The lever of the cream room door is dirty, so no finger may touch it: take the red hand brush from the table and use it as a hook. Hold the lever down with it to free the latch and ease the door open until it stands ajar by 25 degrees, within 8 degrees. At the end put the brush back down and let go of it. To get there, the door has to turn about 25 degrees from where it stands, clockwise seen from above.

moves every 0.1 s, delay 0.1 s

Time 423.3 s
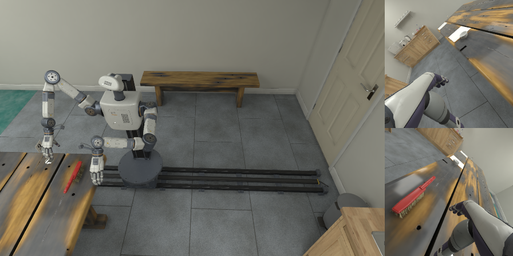C545 R246836530500600500496500400096t515488623i521606624m504606625r487607622l472604602e253729610 L354810460500600500504500600096t515512623i521394624m504394625r487393622l472396602e426794514

hold
B500501497
B500503488
B500507475
B500510461
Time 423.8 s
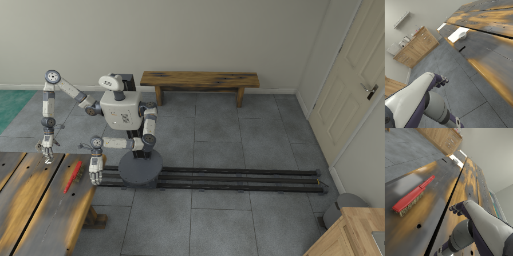C545 R245836532500600500494500400096t515488623i521606624m504606625r487607622l472604602e253729611 L352810460500600500506500600096t515512623i521394624m504394625r487393622l472396602e426794513

B500514450
B499516441
B498519433
B497520426
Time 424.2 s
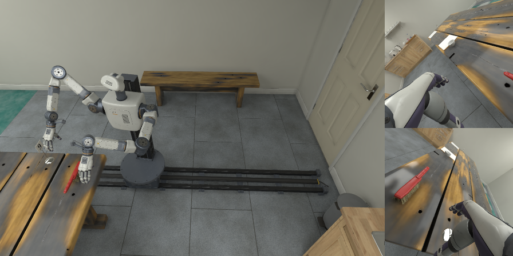C545 R239836551500600500479500402096t515488623i521606624m504606625r487607622l472604602e258729627 L334810464500600500521500598096t515512623i521394624m504394625r487393622l472396602e416794506

B495522421
B494522420
B493521421
B492520424
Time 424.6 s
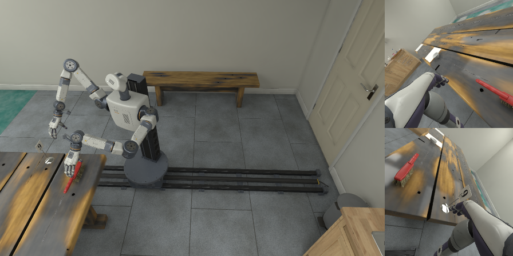C545 R237836582500600500458500409096t515488623i521606624m504606625r487607622l472604602e272729651 L309810476500600500543500591096t515512623i521394624m504394625r487393622l472396602e399794498

B492518429
B492516435
B492513443
B493511452
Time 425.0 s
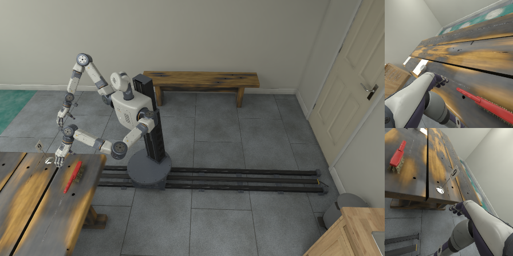C545 R241836612500600500440500420096t515488623i521606624m504606625r487607622l472604602e290729672 L290810493500600500560500580096t515512623i521394624m504394625r487393622l472396602e382794496

B495508464
B496504477
B498501490
hold
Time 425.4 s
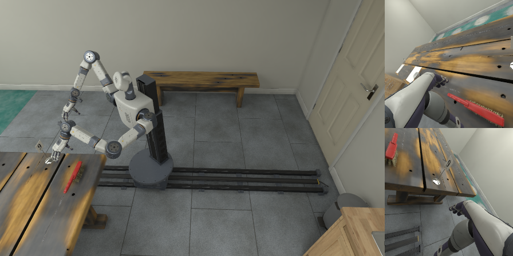C545 R245836626500600500433500426096t515488623i521606624m504606625r487607622l472604602e301729683 L283810503500600500567500574096t515512623i521394624m504394625r487393622l472396602e372794498

hold
hold
hold
hold
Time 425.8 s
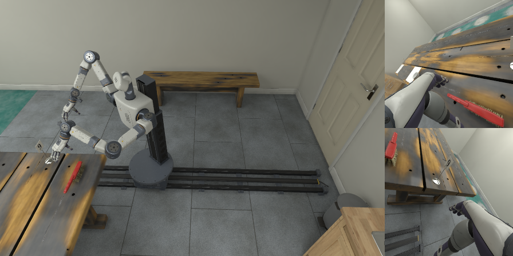C545 R244836625500600500433500426096t515488623i521606624m504606625r487607622l472604602e301729683 L282810503500600500567500574096t515512623i521394624m504394625r487393622l472396602e372794498

hold
hold
Lt512506498i500502501m500505500r500504500l500503502
Lt513514494m500513501r500512502l499511505
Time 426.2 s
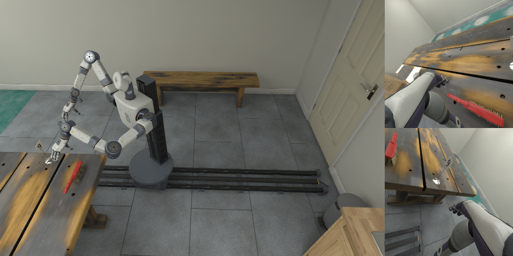C545 R244836625500600500433500426096t515488623i521606624m504606625r487607622l472604602e301729683 L282810503500600500567500574096t515512623i521394624m504394625r487393622l472396602e372794498

Lt513513494i501513503m499513501r498513503l497511506
Lt513508495i503513503m498508502r495514502l497512505
Lt510503498i503514503m498507503r497514501l498512504
Lt509501498i501514501m499507502r499514500l498512503
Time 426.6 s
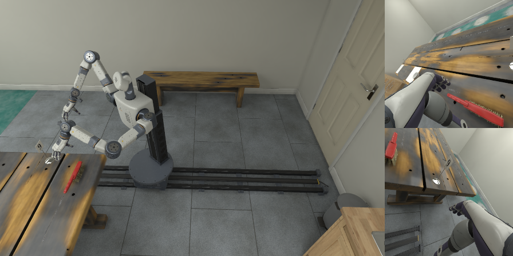C545 R244836625500600500433500426096t515488623i521606624m504606625r487607622l472604602e301729683 L282810503500600500567500574096t533525617i523407627m503407627r484409624l469409609e372794498

Lt510501497i499514501m500509501r501512500l499512502
Lt511504495i499514500m501510500r501511500l499512502
Li499512499m501510500r501510500l500512501
Lt508500498i499512499m500509500r501510499l501512500
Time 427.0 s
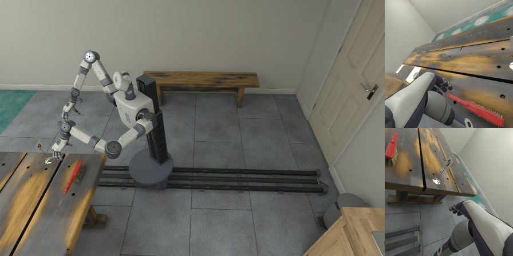C545 R244836625500600500433500426096t515488623i521606624m504606625r487607622l472604602e301729683 L282810503500600500567500574089t546526614i523424629m503418629r485425624l467425612e372794498

Lt508499498i499510499m500509500r501510499l503510500
Lt510499497i499508500m500509500r501509499l503508499
Lt511500495i499509498m501509499r501509499l503506499
L499505497499503502500t510500496i499510498m501510499r502509498l501503499
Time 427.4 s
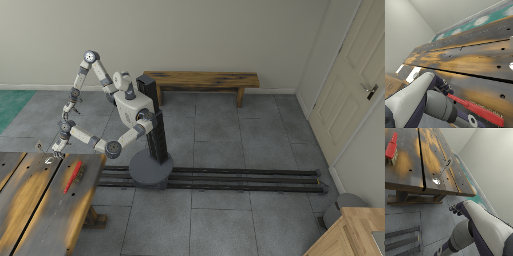C545 R244836625500600500433500426096t515488623i521606624m504606625r487607622l472604602e301729683 L282810503500600500567500574077t557525611i522436628m503430629r486437623l470438612e372794498

L498515491498509504500t510499495m501510498l501503499
L497524486497514507500t509500495i500504499m500510498r501504499
L497528483497517508500t509501494m500508498l501503499
L497527484497517509500t507500496l501502499
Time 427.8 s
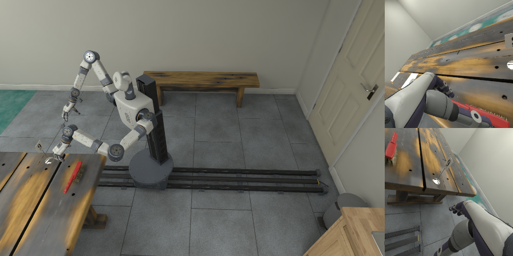C545 R244836625500600500433500426096t515488623i521606624m504606625r487607622l472604602e301729683 L281816499494600497576506565064t570523605i521445625m504442626r488445622l471441610e376799495

L497526484497516508500t509498495
L496526485497516508500t510498493
L496527484497516508500t511499491
L496528484497517508500t510499492
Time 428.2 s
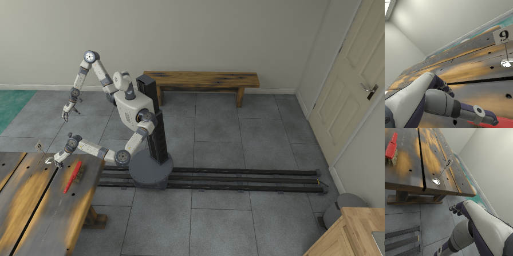C545 R244836626500600500433500426096t515488623i521606624m504606625r487607622l472604602e301729683 L279826493483598496587517546060t581520599i521446625m504445626r488445622l472443609e386809491

L496528483497517508500
L496528483497517509500t507499494e519517497
L496527483497516509500t509499491
L497527484497516508500t509498490
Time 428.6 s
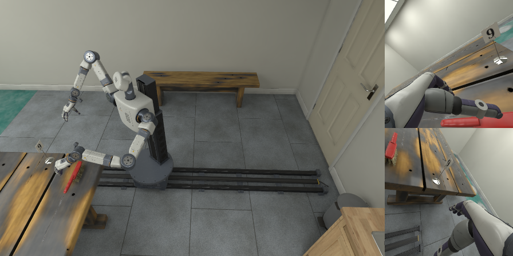C545 R244836625500600500433500426096t515488623i521606624m504606625r487607622l472604602e301729683 L277836487471596497593529525055t592516592i521446625m504445626r488445622l472443609e393817490

L497528484497516508500t509499488
L496526485497516508500t508500488
L496523485497514507500
L497516489497510506500t505498494
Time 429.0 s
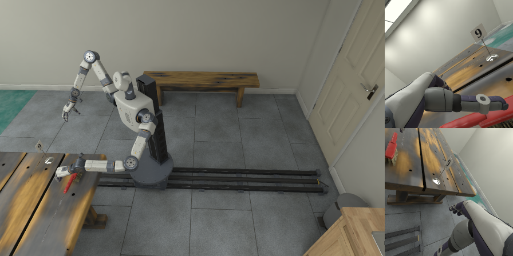C545 R244836625500600500433500426096t515488623i521606624m504606625r487607622l472604602e301729683 L276847481461592501592539504052t603513578i521446625m504445626r488445622l472443609e397822490

L499508495t504498495
Lt505497493
L500500500500501500500t506496490
hold
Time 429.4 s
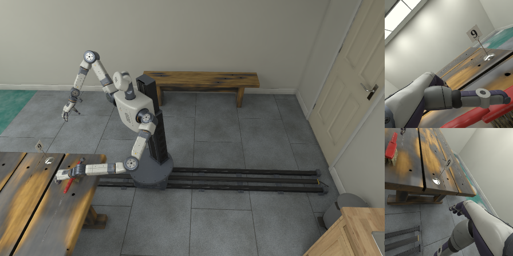C545 R244836625500600500433500426096t515488623i521606624m504606625r487607622l472604602e301729683 L275850479458591501590543497049t609510571i521446625m504445626r488445622l472443609e397825492

Lt503498495
hold
L500503500
L499518500
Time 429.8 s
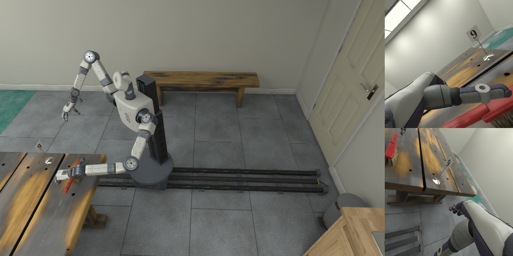C545 R244836625500600500433500426096t515488623i521606624m504606625r487607622l472604602e301729683 L275850479458591502590542496046t613507564i521446625m504445626r488445622l472443609e397825492

L498535499
L498544499
L499542499
L500535500
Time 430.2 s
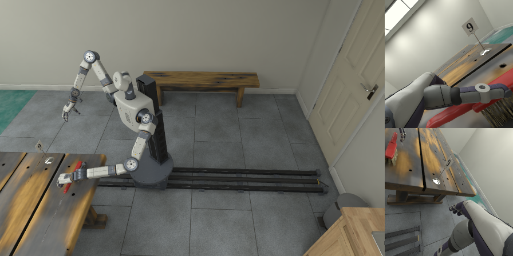C545 R244836625500600500433500426096t515488623i521606624m504606625r487607622l472604602e301729683 L274863478458591502591542496046t613507564i521446625m504445626r488445622l472443609e396830494

L500528500e498510506
L500522500
L500518500
L500510500
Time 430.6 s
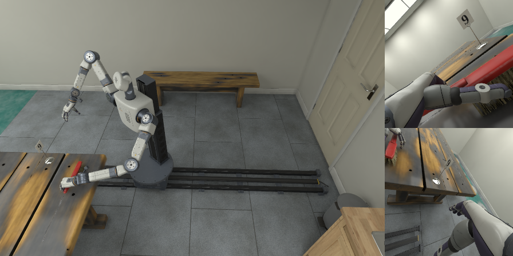C545 R244836625500600500433500426096t515488623i521606624m504606625r487607622l472604602e301729683 L275873478458591502591542496046t613507564i521446625m504445626r488445622l472443609e395835497

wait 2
L500500500
hold
Li500507497m501512494r501511494l505509496
Li500509496
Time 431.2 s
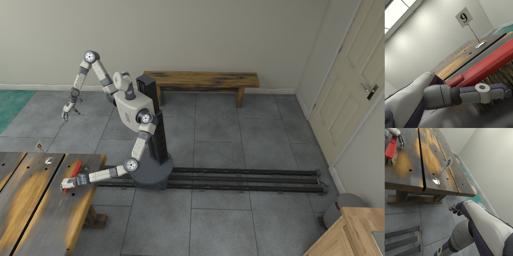C545 R244836625500600500433500426096t515488623i521606624m504606625r487607622l472604602e301729683 L274875478458591502591542496046t613507564i521446625m504445626r488445622l472443609e394836498

Li499510496m501511493r502511494l505509496
Li499507496m501511492r502510493l504509495
Lm500510492r501510493l503509495
Li500503498m500510492r501510492l503509494
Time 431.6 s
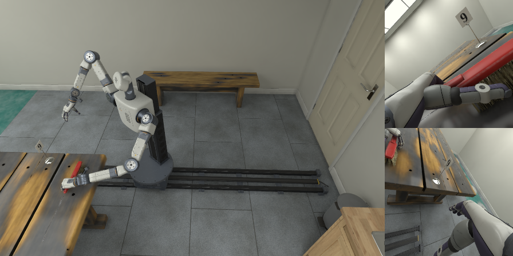C545 R244836625500600500433500426096t515488623i521606624m504606625r487607622l472604602e301729683 L274875478458591502591542496034t613507564i520456621m505459617r489459614l478454604e394836498

Li500503498m500509491r501509492l504508494
Li500502497m500507492r501509491l504508493
Lm500504494r501508491l504507493
Li500502498m500502495r501506492l505504494
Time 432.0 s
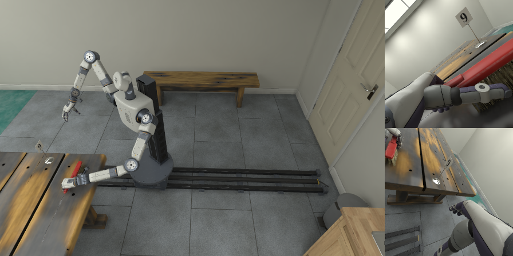C545 R244836625500600500433500426096t515488623i521606624m504606625r487607622l472604602e301729683 L274875478458591502591542496026t613507564i520461617m505472606r491471604l481466597e394836498

Li499503497m500501496r501504493l505502495
Li499503497m500501496r501502495l504501496
Li500502497m500501496r500501495l505501496
Li500499499m500494502r499495502l502496501
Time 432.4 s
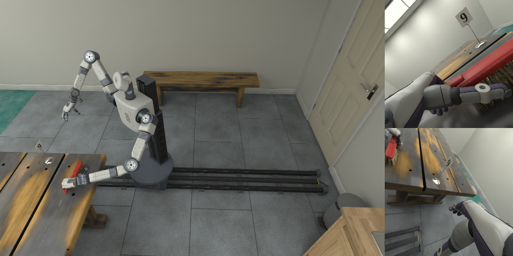C545 R244836625500600500433500426096t515488623i521606624m504606625r487607622l472604602e301729683 L274875478458591502591542496023t613507564i519464613m505474600r492477595l482470590e394836498

Li500501497m500500496r500501496l505500496
Li500502496m500501495r500502494
Li500503496m500503493l506502494
Li500503496m500501495r500501495l506501495
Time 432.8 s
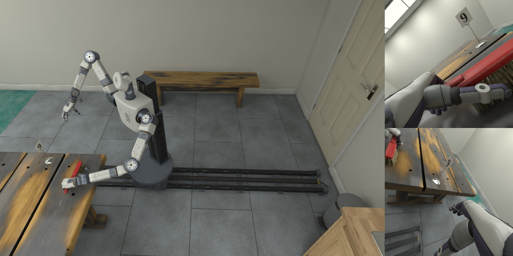C545 R244836625500600500433500426096t515488623i521606624m504606625r487607622l472604602e301729683 L274875478458591502591542496022t613507564i519465609m505474595r492477591l482470588e394836498

Li500503496m500500496r500501495l506500495
Li500502496m500500496r500500496l506500495
Li500501497m500500496r499500496
Li500501497m500500496r499500496l505500495
Li500501497m500499496r499500496l505500495
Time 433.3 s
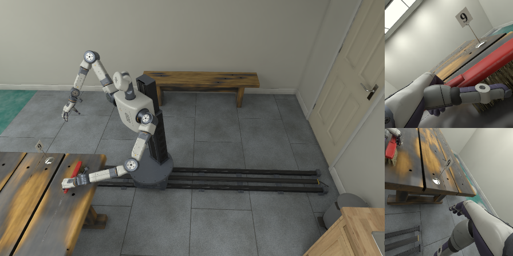C545 R244836625500600500433500426096t515488623i521606624m504606625r487607622l472604602e301729683 L274875478458591502591542496020t613507564i519469603m505474588r493477584l482471584e394836498

Li500501496m500499496r499500496
Li500501496m500499496r499499496l505500495
Li500501496m500499496r499499497l505500495
Li500501496m500499496r499499497l505500495
L500495500i499501496m500499496r499499497l504500495
L500486500i499500496m500499496r499499497l504500495
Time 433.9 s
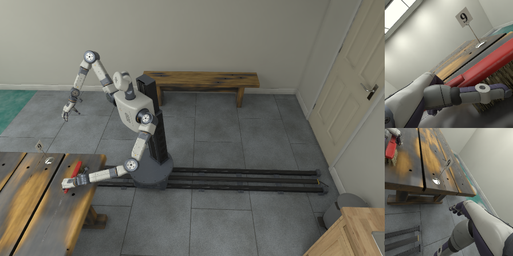C545 R244836625500600500433500426096t515488623i521606624m504606625r487607622l472604602e301729683 L274875478458591502591542496020t613507564i519470596m505472581r493476577l482471579e394836498

L500472500i500500497m500498497r499498497l504501494
L500458499i500500497m501498497r499498497
L502448499i500500497m501498497r499498497l503500495
L505442499500499500500i500500496m501498496r499498497e507472484
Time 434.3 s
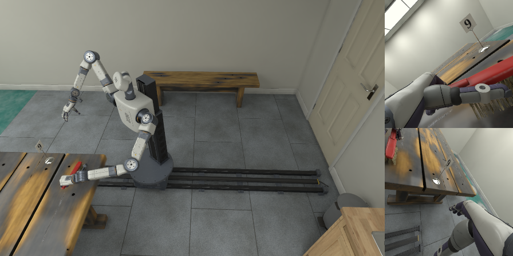C545 R244836625500600500433500426096t515488623i521606624m504606625r487607622l472604602e301729683 L274863478457591502590543496021t613507564i519471592m506470578r492474572l483472574e396832495

L514443497500497500500i500500496m501499495r499498497l502499496
L526448493500494500500i500500496r499498497
L540460489500491500500i500500496r499498497l501500496
L550474486500489500500r499498497l501500496
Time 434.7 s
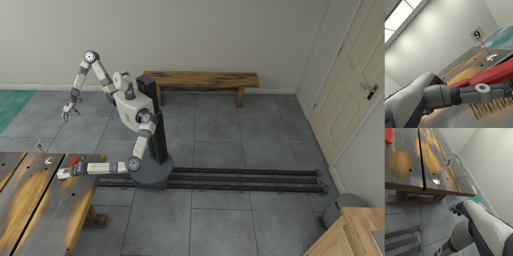C545 R244836626500600500433500426096t515488623i521606624m504606625r487607622l472604602e301729683 L281843476457590498590543501022t613507564i519471587m506469577r492472570l482472571e402823489

L556485485500487500500i500499497l501500496
L557491484500487500500i500499497l501500496
L557492485500487500500i500499497m501499496l500500496
L558493484500487499500i500499497r499499497l500499497
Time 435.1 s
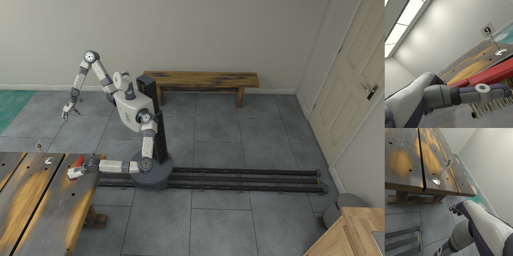C545 R244836625500600500433500426096t515488623i521606624m504606625r487607622l472604602e301729683 L303837470458590489589543515022t613507564i519470583m506469576r491472569l481472567e422820486

L558493484500486499500i500499497l500498498
L558494484500487500500i500499497e553487507
L557494485500487500500i500499497l501498499e554485510
L557493484499487500500i500499497r499499497e553482513
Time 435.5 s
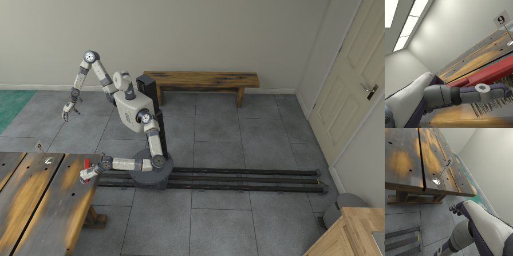C545 R244836625500600500433500426096t515488623i521606624m504606625r487607622l472604602e301729683 L325834464461590481585544531023t613507564i519468580m507468575r491471569l480471565e443818488

L557493484500487500500i501500496m501499497e551479516
L558493484500486500500i501500495m501499496e548474518
L558493484500486500500i501500495r499499497
L558493484499487500500
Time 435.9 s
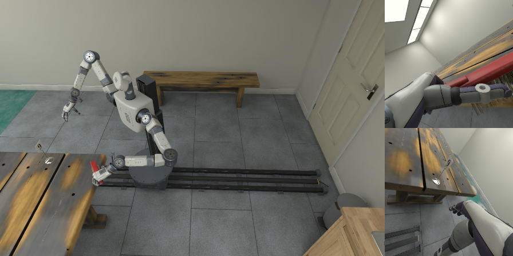C545 R244836625500600500433500426096t515488623i521606624m504606625r487607622l472604602e301729683 L348832458465589472578544545024t613507564i520468577m508467574r490471568l480470565e463810494

L557493484499487500500
L558494484500487500500
L545494488500489500500m500499497l501499499
L525497493r499499497
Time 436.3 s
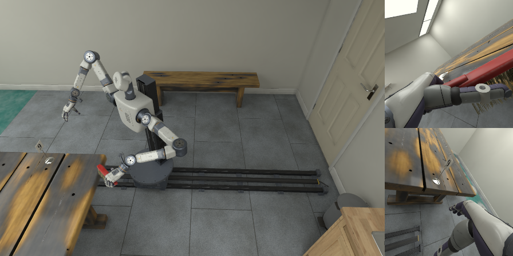C545 R244836625500600500433500426096t515488623i521606624m504606625r487607622l472604602e301729683 L370829451470589465569545557024t613507564i520468576m508467573r490470567l480470564e480796504

Ll501498499
Lm501499497
Lr499499498
Li499498497m497498496r501498496l501499496
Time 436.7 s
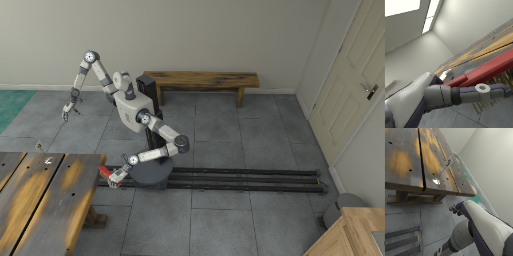C545 R244836625500600500433500426096t515488623i521606624m504606625r487607622l472604602e301729683 L374829450472589464567545559024t613507564i520468576m508467573r490470567l479469564e483792508

Lr502498496l501499495
L500499501
hold
L500499500502500501500
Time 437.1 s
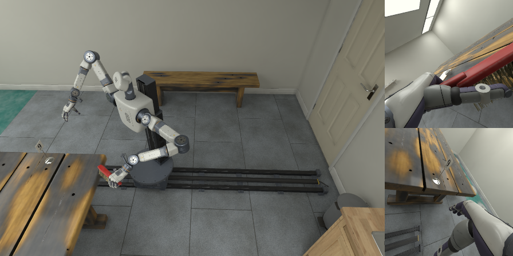C545 R244836625500600500433500426096t515488623i521606624m504606625r487607622l472604602e301729683 L374829450472589464567545559026t613507564i519466574m505466571r491469566l480469563e483792507

Li499499498m499499497
hold
hold
hold
